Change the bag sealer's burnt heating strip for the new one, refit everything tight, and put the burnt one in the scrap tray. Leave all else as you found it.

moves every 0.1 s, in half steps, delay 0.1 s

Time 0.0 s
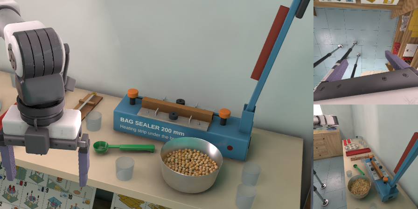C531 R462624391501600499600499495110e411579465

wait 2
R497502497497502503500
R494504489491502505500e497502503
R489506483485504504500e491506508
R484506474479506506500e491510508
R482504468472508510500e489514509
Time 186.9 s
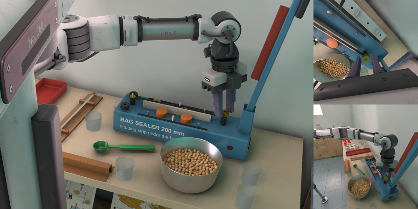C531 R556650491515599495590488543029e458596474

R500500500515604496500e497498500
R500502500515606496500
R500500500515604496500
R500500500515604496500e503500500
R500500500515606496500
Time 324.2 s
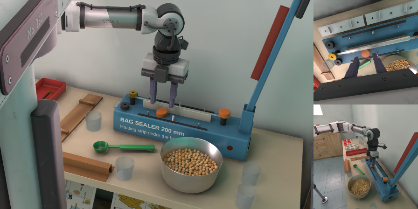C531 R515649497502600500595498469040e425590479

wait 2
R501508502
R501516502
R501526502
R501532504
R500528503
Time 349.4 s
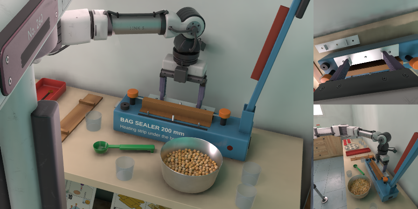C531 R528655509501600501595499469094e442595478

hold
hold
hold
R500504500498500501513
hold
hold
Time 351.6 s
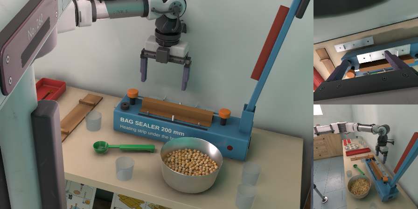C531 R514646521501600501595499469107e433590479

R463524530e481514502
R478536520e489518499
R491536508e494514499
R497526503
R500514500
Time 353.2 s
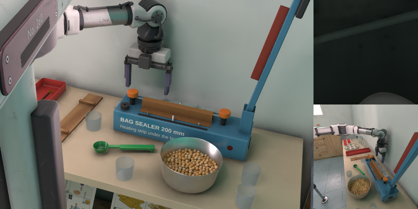C531 R505657528502600500595498469107e428596479

R500562500
R500552500e507522499
R502538499501500502500e506512498
R502526499
R500514500
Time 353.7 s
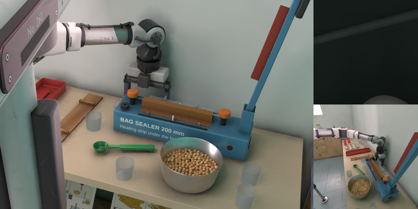C531 R505672528501600500595499469107e429603479

hold
hold
R500498500500500500460
R500500500500500500460
R500500500500500500460
hold
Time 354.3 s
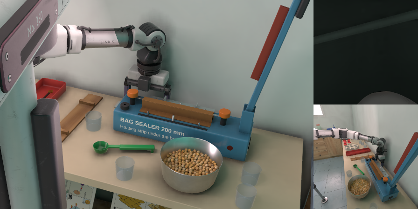C531 R505674528501600501595499469096e429604479

R500500500500500500460
R500500500500500500490
R500500500500500500490
R500500500500500500490
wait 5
R500488500
R500476500
R500466500
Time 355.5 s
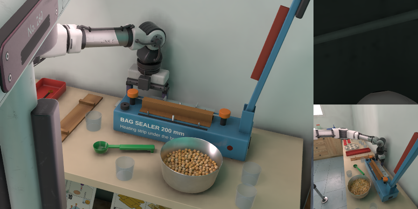C531 R505671528501600501595499469094e429603479

R500458500
R500446500
R502438499e497462503
R502430496
R505428491
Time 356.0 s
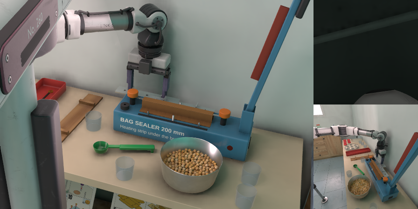C531 R506656528501600501595499469094e428595479

R512440477
R520456458
R531470436e497484500
R540478419e499484498
R545482407e507486499
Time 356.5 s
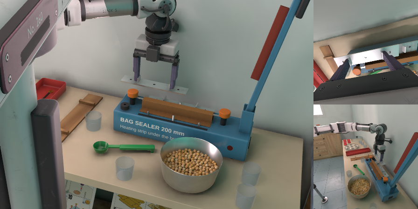C531 R512644514501600501595499469094e427589479

R547484405e516494500
R543488416e517492499
R534498431499500498500
R522516454
R516530472
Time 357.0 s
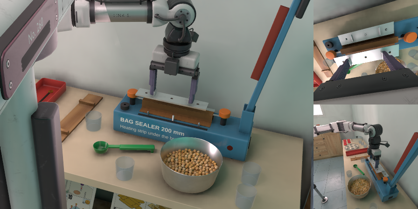C531 R522643494502600501595499469094e431589479

R509536485
R503528495
R499516498
hold
hold
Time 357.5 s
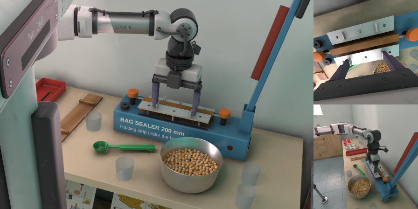C531 R523649492502600500595498469094e432592479

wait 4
R500506500
R500514500
R500516500
R500514500
hold
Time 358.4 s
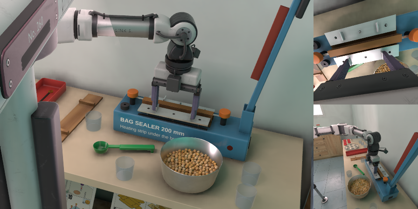C531 R523653492502600500595498469094e432594479

hold
hold
R500504500
R500510500
R500514500
R500512500
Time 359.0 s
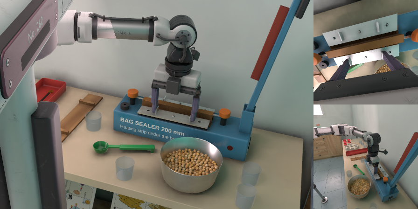C531 R523654492502600500595498469094e432595479

hold
R500502500500500500500
hold
hold
R500502500500500500513
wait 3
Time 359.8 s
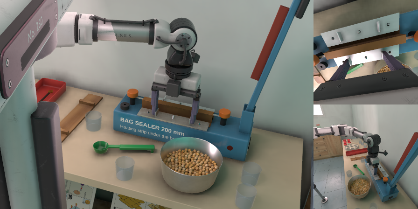C531 R523655492501600500595499469094e432596479

hold
hold
hold
hold
R500488500e500488500
R500472503e498478501
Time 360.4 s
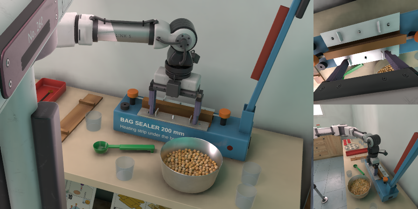C531 R523655492501600500595499469107e432595479

R490458510
R478454520500500500460
R459458538502500499460
R442468555504500499460
R427474569506500498500e438482496
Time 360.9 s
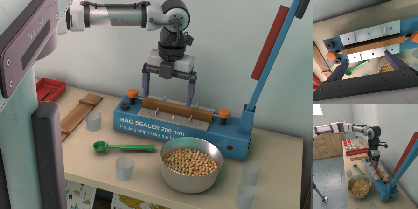C531 R514644500502600502595499469100e425590479

R421476577506500498460e435480493
R426480571504500499460
R439486558504500499464
R457504542
R475524526
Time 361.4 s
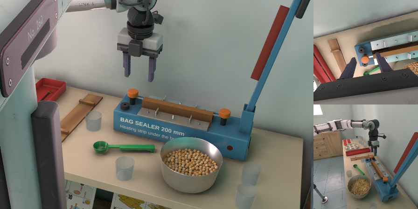C531 R497640517504600506595498469043e412588478

R489532512
R495530504
hold
R500504500
R500500500
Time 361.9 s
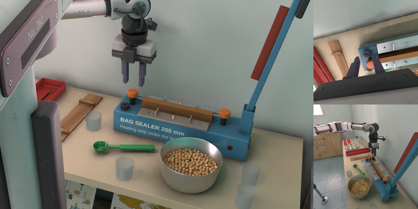C531 R495646519503600507595499469035e411591478

hold
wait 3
R500510500502500499500
R502522499e497506500
R502536499e501510502
R502544499
